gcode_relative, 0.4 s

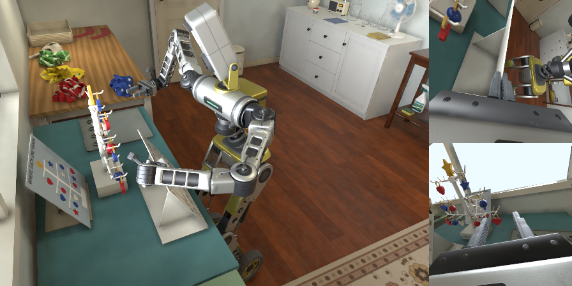R 200 -564 261, 99 11 0, 11 -99 1, 52. L 413 65 258, -51 -60 -61, -84 20 50, 3. Base. Camera 833 878 1026, -52 -62 -58, -78 63 2

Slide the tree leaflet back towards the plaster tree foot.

T2 G91 G1 X-18.7 Y-76.6 Z-0.2 A0.0 B0.0 C0.0 S3.4
